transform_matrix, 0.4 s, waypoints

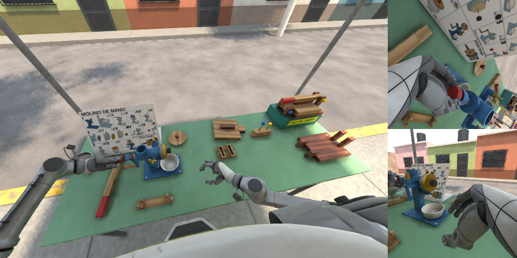R 363 -120 122, 17 67 -72, 93 14 34, 46, tips 13 19 134, 26 82 135, 7 82 136, -11 43 71. L 511 278 170, -2 -100 0, -43 1 90, 22, tips 16 -32 133, 26 -71 135, 7 -70 134, -11 -47 60. Base. Head -12 49. Camera 130 -14 760, 64 -13 -75, -20 -98 0
right matrix: -0.326 0.931 0.166 0.363 0.727 0.135 0.673 -0.120 0.604 0.340 -0.721 0.122; gripper: 0.046; thumb: 0.013 0.019 0.134; index: 0.026 0.082 0.135; middle: 0.007 0.082 0.136; ring: -0.011 0.043 0.071
left matrix: 0.901 -0.434 -0.024 0.511 -0.021 0.011 -1.000 0.278 0.434 0.901 0.001 0.170; gripper: 0.022; thumb: 0.016 -0.032 0.133; index: 0.026 -0.071 0.135; middle: 0.007 -0.070 0.134; ring: -0.011 -0.047 0.060
base: 0.000 0.000 0.000
head: -0.201 0.852

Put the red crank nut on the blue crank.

right matrix: -0.326 0.930 0.166 0.363 0.727 0.135 0.673 -0.121 0.604 0.341 -0.720 0.122; gripper: 0.047; thumb: 0.014 0.019 0.134; index: 0.026 0.083 0.135; middle: 0.007 0.082 0.135; ring: -0.011 0.044 0.071
left matrix: 0.433 -0.901 -0.018 0.510 -0.010 0.015 -1.000 0.276 0.901 0.433 -0.002 0.169; gripper: 0.007; thumb: 0.011 -0.054 0.125; index: 0.024 -0.058 0.131; middle: 0.006 -0.061 0.131
head: -0.200 0.853
